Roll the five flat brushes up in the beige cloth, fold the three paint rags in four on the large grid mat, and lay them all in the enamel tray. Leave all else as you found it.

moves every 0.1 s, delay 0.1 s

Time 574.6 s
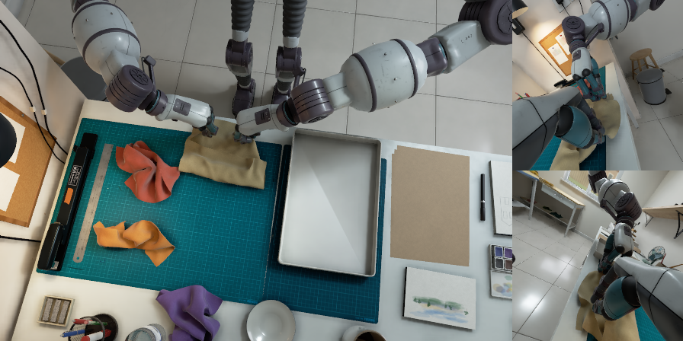C573 R463749358514599502596486474000t519551653i530564654m506564654e380704460 L493748352487599503598512517000t520451654i530440654m506437655e631677392

Rt502502500i500499500 Lm500505498
Rt502501499
Ri500499500
hold
Rt502502499
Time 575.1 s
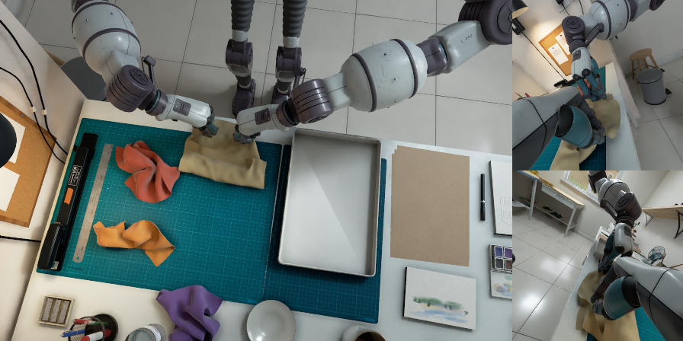C573 R463749358514599502596486474000t519551653i530565655m506564654e380704460 L493748352487599503598512517000t520451654i530440654m506438655e631677392

Rt502503499i500498499
Rt502504499
hold
hold
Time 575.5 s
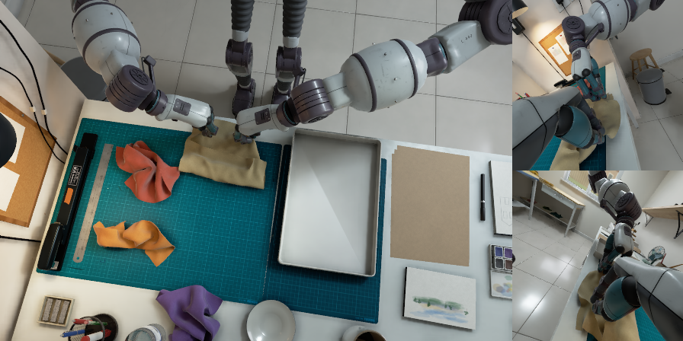C573 R463749358514599502596486474000t520551653i531564655m506564654e380704460 L493748352487599503598512517000t520451654i530440654m506438655e631677392

hold
hold
hold
hold
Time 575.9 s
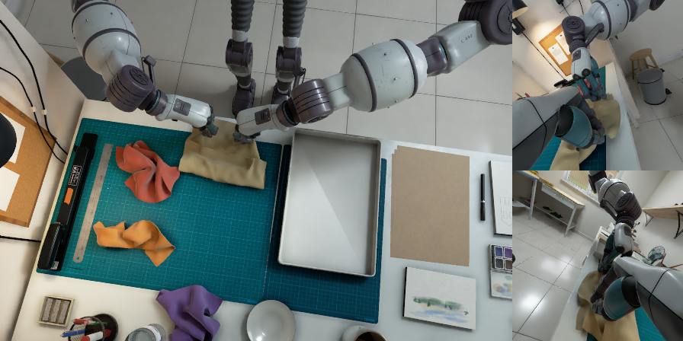C573 R463749358514599502596486474000t520551653i531564655m506564654e380704460 L493748352487599503598512517000t520451654i530440654m506438655e631677392

hold
Rt501503499
hold
hold
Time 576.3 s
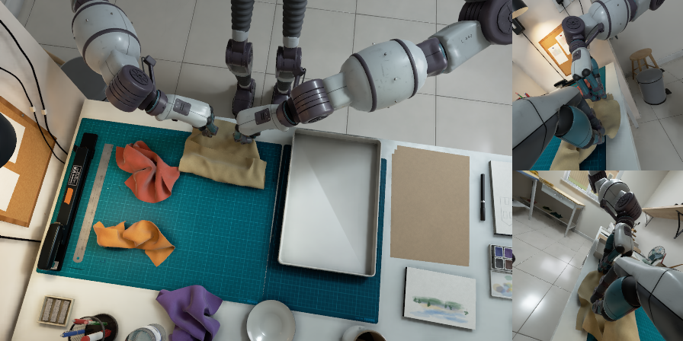C573 R463749358514599502596486474000t520551653i531564655m506564654e380704460 L493748352487599503598512517000t520451654i530440654m506438655e631677392

hold
hold
hold
Ri500499499
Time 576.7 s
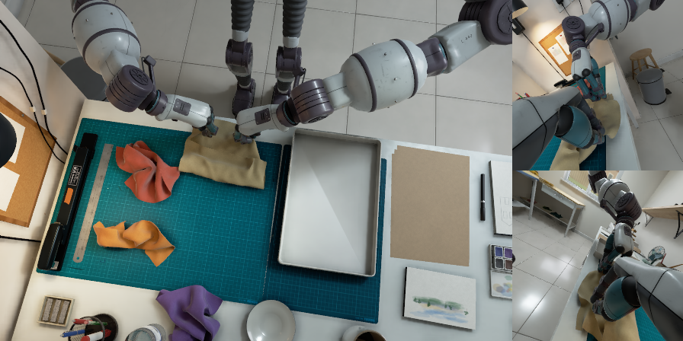C573 R463749358514599502596486474000t519551653i531564654m506564654e380704460 L493748352487599503598512517000t520451654i530440654m506438655e631677392

hold
R500497499 L500497498
R499493497501500500500t501502499i500499500 L500493497501500500500
R499491496502500500500 L500491495502500500500
